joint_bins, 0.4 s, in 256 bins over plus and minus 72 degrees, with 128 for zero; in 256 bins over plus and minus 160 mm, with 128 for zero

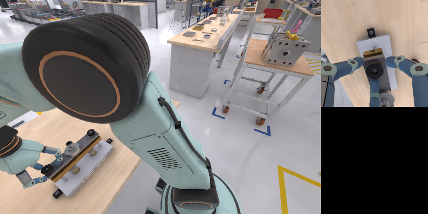R joints -20 11 97 -4 62 71, 428 154 1020, 0 0 -100, 64 -77 0, 45, tips 0 -30 146, 26 15 146, -27 16 147. Torso joints 216. Base. Head -66 45. Camera 9 135 1467, 29 -65 -70, -92 -40 0

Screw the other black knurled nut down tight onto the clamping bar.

128 128 128 128 128 37 80 128 128 128 128 128 128 128 128 128 128 128 128 128 128 128
